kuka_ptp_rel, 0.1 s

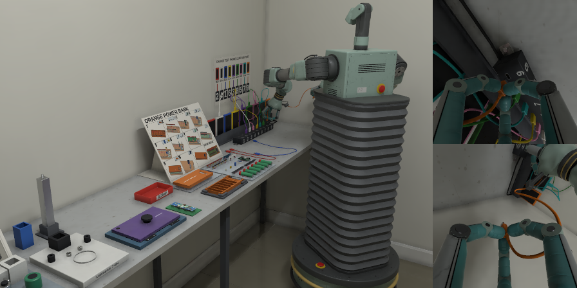R joints 31 18 -27 129 58 -115 61, 546 -104 215, 74 27 -62, 58 21 79, 7, tips 0 -9 132, 12 6 133, -11 5 133. L joints 77 11 -100 58 86 -89 120, 671 141 66, 32 27 -91, -72 -56 -42, 9, tips 0 6 132, 14 -7 133, -14 -8 133. Torso joints 385. Base. Camera -1628 1290 679, 90 -32 -29, -33 -94 0

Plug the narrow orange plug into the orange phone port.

R: GRIP(6.8)
L: GRIP(7.5)
